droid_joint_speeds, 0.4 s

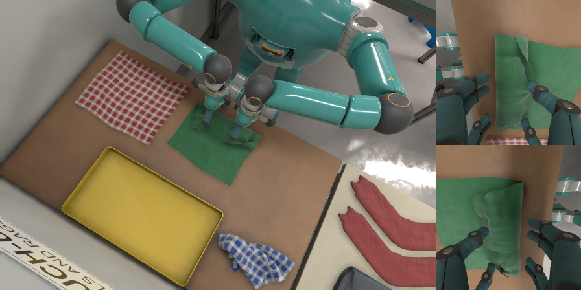R joints 125 55 -75 110 100 -88 -96, 466 -48 847, 3 5 -100, -100 1 -3, 66, tips 0 -42 145, 12 41 147, -12 40 146. L joints 138 56 -92 111 -74 76 82, 466 45 847, 4 -4 -100, 100 0 4, 65, tips 0 42 145, 12 -40 146, -12 -41 147. Torso joints 310. Base. Camera 824 98 1669, -31 -10 -95, -49 87 7

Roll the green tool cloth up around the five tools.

[-0.08, -0.02, -0.03, 0.02, -0.09, 0.06, 0.01, 0.47, 0.000, 0.000, 0.000, 0.000, 0.000, 0.000, 0.000, 0.000, 0.000, -0.08, -0.01, -0.03, 0.04, -0.11, -0.09, 0.02, 0.48, 0.000, 0.000, 0.000, 0.000, 0.000, 0.000, 0.000, 0.000, 0.000, 0.000, 0.000, 0.000, 0.000]
